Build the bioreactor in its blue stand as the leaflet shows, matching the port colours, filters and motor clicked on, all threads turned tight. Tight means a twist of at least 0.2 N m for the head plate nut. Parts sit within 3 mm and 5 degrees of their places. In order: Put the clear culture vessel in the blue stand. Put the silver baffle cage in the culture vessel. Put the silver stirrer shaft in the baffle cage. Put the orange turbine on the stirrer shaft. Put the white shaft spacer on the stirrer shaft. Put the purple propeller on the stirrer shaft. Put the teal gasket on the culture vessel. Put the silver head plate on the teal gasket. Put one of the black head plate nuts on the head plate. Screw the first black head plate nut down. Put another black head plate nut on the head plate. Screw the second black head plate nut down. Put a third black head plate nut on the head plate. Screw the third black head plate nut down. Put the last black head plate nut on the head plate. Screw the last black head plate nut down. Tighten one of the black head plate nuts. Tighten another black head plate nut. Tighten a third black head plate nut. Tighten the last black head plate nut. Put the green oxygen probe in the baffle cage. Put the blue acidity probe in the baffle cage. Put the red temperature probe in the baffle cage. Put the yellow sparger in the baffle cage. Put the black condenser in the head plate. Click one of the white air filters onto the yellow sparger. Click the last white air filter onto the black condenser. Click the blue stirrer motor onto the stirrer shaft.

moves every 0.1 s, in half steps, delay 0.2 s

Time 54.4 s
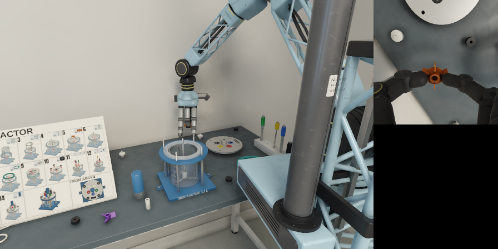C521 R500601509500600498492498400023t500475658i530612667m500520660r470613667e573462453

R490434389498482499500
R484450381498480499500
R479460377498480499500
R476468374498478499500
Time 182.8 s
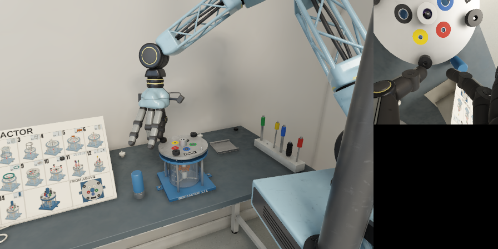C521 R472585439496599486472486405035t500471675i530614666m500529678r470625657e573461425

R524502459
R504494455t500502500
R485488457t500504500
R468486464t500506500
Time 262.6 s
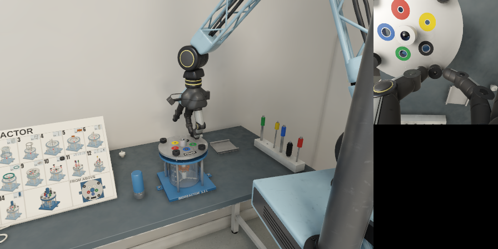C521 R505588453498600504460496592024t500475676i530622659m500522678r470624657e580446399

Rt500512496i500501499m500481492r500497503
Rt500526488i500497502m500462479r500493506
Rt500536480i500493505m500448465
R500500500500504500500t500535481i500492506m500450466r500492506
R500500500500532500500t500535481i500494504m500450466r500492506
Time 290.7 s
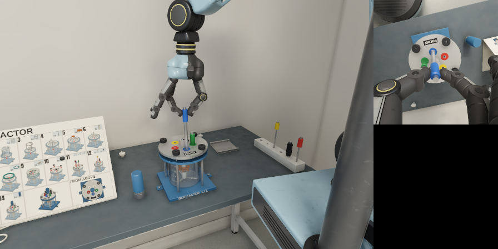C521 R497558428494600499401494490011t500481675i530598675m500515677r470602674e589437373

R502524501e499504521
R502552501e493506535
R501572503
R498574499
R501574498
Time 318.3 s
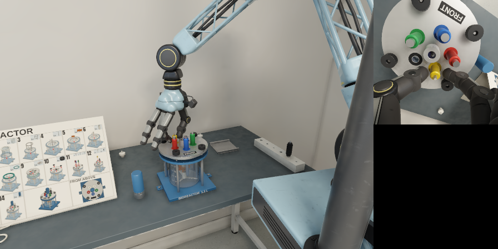C521 R487586441498600498430497429024t500475676i530618663m500522678r470616664e582453416

R500456500t500495500m500506500
R518436502500502500500t500495500i500501499e531476468
R550432508500506500500r500501499e550468449
R585450517500508500500e560464438
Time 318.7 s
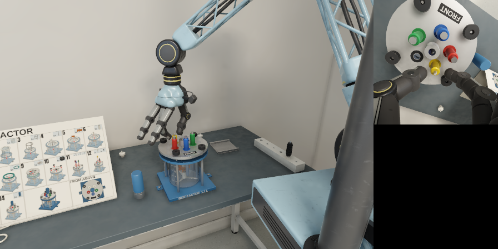C521 R487580441498600498430497429032t500472676i530625657m500527678r470624658e583452415

R605472520498510499500i500503497
R615492523498512499500
R617502523498514499500
R617504523498514499500
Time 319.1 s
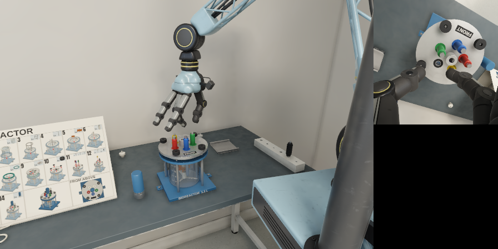C521 R504572444497600498426497433036t500470676i530621660m500529678r470624657e594445402

R617504522498512499500e515478423
R617504523499512497500i500504496e503480421
R619502522501512498500e500484429
R625502524501514498500
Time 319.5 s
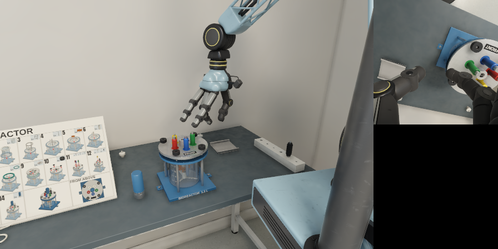C521 R528573449496600497420495440036t500469676i530622660m500529678r470624657e601440387

R629504525500514500500i500503497
R627504525498514499500
R627504525498514499500
R629504525499514497500i500503497
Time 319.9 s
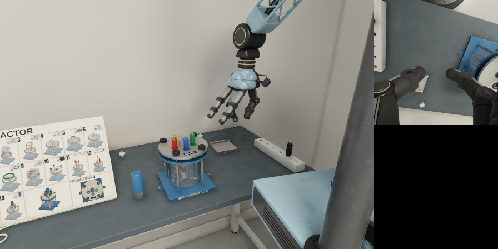C521 R553573454495600498415495448036t500469676i530622660m500529678r470624657e601437374

R629506523501514498500
R627508525499514497500
R627512525499514497500
R622518525499512497500i500503497
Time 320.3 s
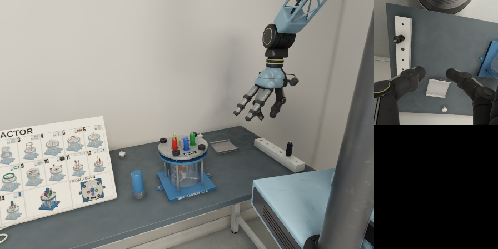C521 R579575459494600498410494457036t500469676i530621661m500529678r470624657e602436370

R599528520501510498500
R569536514501508498500
R534528507i500503497
R510512501
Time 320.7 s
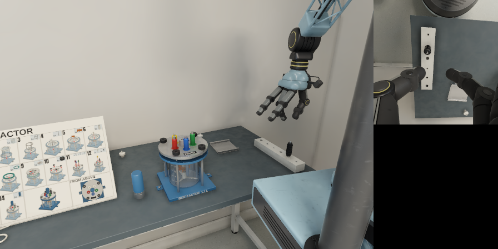C521 R602579463494600497407493464036t500469676i530620662m500529678r470624657e608437374

Ri500503497
Ri500503497
R499504502i500503497
R500526500i500503497
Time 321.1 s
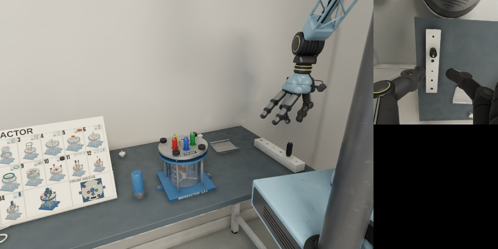C521 R604581464495600498406494465036t500469676i530618663m500529678r470624657e611438377

R500554500i500504496
R500580500e548518560
R500590500i500506495
R501592498
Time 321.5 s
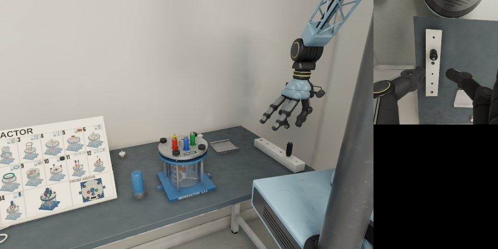C521 R604589464495600497406494465036t500469676i530615665m500529678r470624657e614439381

R500584500
R500568500i500505496
R500546500i500505496
R498524499i500505496
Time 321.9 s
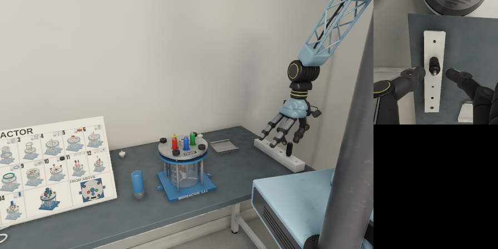C521 R604607464495600497406494465036t500469676i530618663m500529678r470624657e623444396

Ri500505496
R501500498
hold
Rt500501500m500499500
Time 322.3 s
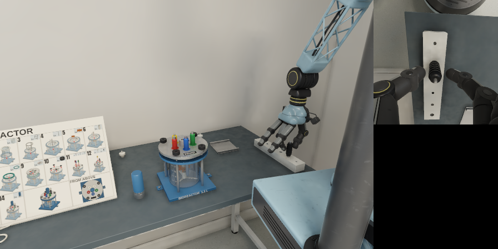C521 R604611464495600498406494465036t500469676i530623658m500529678r470624657e625447402

Rt500505500m500496500
hold
Rt500505500m500496500
Rt500505500m500496500
Rt500505500m500496500
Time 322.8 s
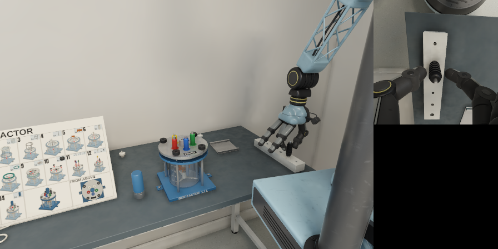C521 R604611463495600498406494465030t500472676i530623659m500526678r470624657e625447402

Rt500505500m500496500
Rt500505500m500496500
Rt500501500m500499500
Rt500507497i500500499m500488495r500497503
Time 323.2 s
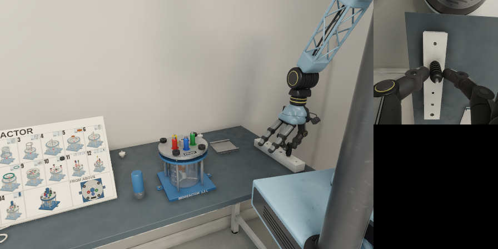C521 R604611463495600498406494465021t500477676i530623659m500522678r470624657e625447402

Rt500515493i500497503m500475489r500494505
Rt500522490i500493506m500465483r500493506
Ri500492506m500467484r500492506
Rt500522491i500491506m500467484r500492506
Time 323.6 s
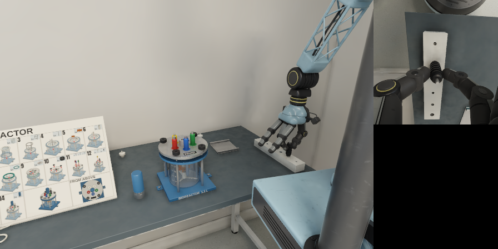C521 R604611464495600498406494465018t500479675i530620661m500520677r470622659e625447402

Ri500493505r500492506
Ri500492505r500492505
Ri500492505r500492505
R500496500r500492505
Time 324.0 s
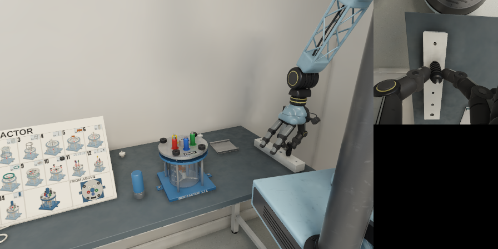C521 R604611464495600498406494465016t500480675i530611668m500520677r470613666e625447402

R500474500i500494503r500492505
R498446499i500495502r500492505
R478422495500502500500i500496502r500493504
R452412493499506502500i500495502
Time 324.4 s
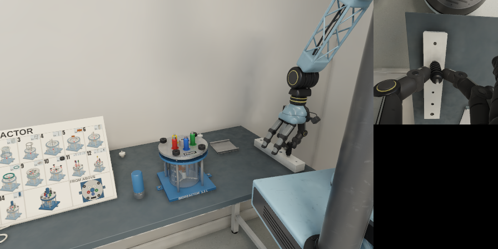C521 R604610464495600498406494465016t500480675i530603673m500520677r470604672e624446400

R420422488499510502500i500495502
R397436481499512502500
R383450478499514502500
R378454479499514502500
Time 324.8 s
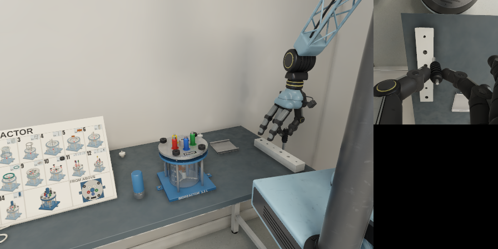C521 R595593462494600498405494469016t500480675i530597675m500520677r470597676e615440386

R380456480499514502500
R380456480499512502500
R378456479499514504500
R379458477499514504500
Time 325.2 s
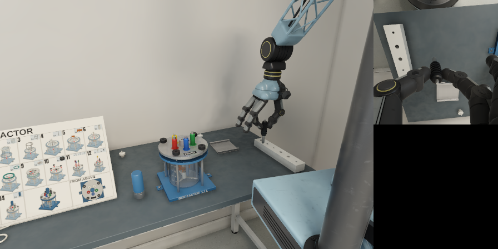C521 R572584458495600499403494478016t500480675i530595676m500520677r470597676e605437377

R378458479499514504500
R378456479499514502500
R378456479499514502500
R380456480499514502500
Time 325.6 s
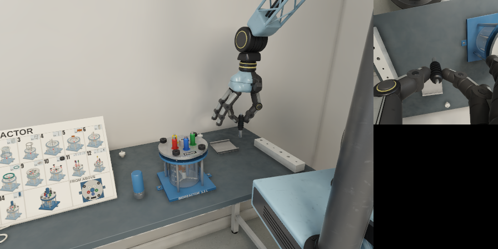C521 R547575453494600499401494488016t500480675i530595676m500520677r470597676e600437374

R380458480499514504500
R380460480499512504500
R378464479501512504500e485512552
R381472478501514503500
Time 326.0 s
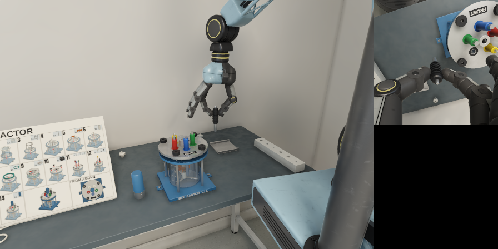C521 R522566449494600500400494498016t500480675i530595676m500520677r470597676e597438378

R411500483499510502500
R446528491499506502500
R480530498
hold
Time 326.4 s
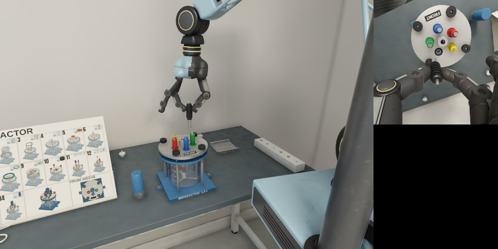C521 R500561445493600501400493507016t500480675i530595676m500520677r470597676e593441390

hold
R502500501
hold
hold
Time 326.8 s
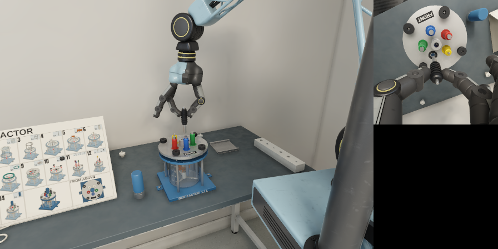C521 R497565444492600501401492508016t500480675i530595676m500520677r470597676e591442393

R500516500
R500534500499500497500
R500538500
R502528501
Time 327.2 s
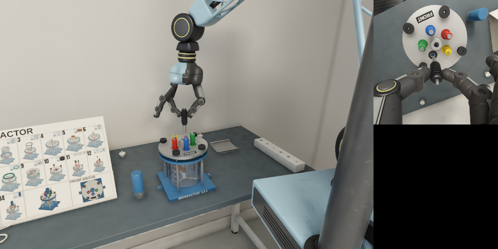C521 R497566444492600501401492508016t500480675i530595676m500520677r470597676e591442394

R503520499
R501518498
hold
R500502500
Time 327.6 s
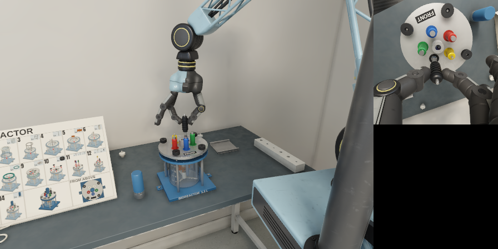C521 R497572444493600500401493508016t500480675i530595676m500520677r470597676e590444398

hold
hold
hold
R502516501
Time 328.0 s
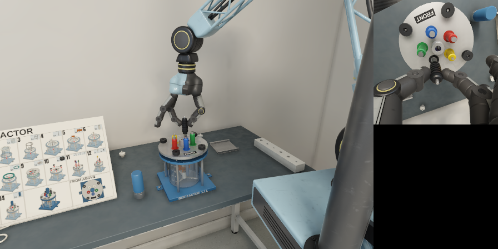C521 R497574444493600500401493508016t500480675i530595676m500520677r470597676e589444399

R502534501
R500538500
R499526497
R501514498
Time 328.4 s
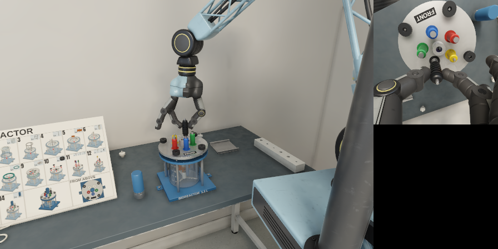C521 R497577445493600500401493508016t500480675i530595676m500520677r470597676e589445401

hold
hold
R500498500
Rt500516493m500475489
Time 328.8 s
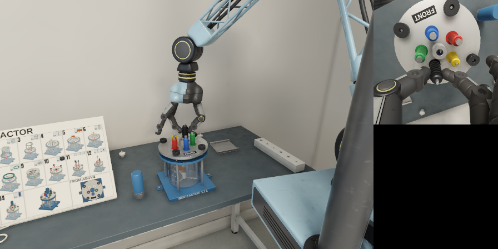C521 R497581444493600500401493508016t500480675i530595676m500520677r470597676e588446403

Rt500506498m500491497
Rt500499500m500500501
Rm500501500
Rt500499500
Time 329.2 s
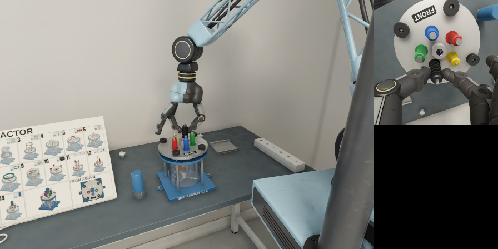C521 R497581444493600500401493508018t500480675i530595676m500521677r470597676e588446403

Rt500499500m500500499
Rt500497500m500502499
Rt500496499m500503499
hold
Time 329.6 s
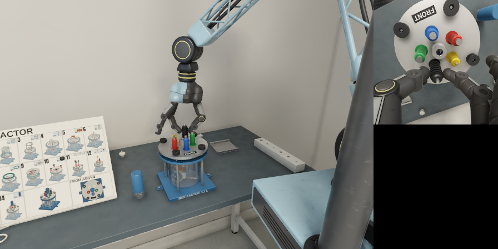C521 R497581444493600500401493508022t500478676i530595676m500522678r470597676e588446403

Rt500497500i500511494m500502500r500510494
Rt500497501i500517491m500501501r500516490
Ri500517491r500520487
Ri500516490r500516489
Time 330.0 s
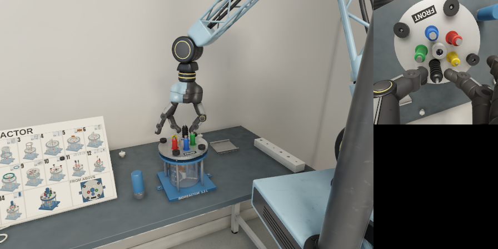C521 R497581444493600500401493508028t500474675i530599674m500525677r470601674e588446403

Ri500514490r500512491
Ri500511491r500508494
R500496500t500498500m500502500r500505496
R500472500t500495500m500505500
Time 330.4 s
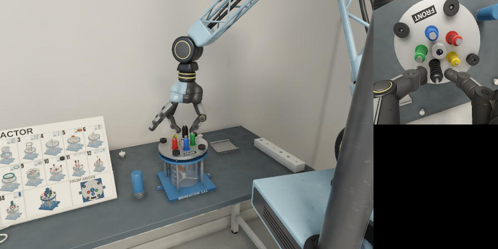C521 R497581444493600500401493508030t500473676i530620661m500526678r470620661e588446403

R499442502r500501499
R487418508i500501499
R470418515
R443460534
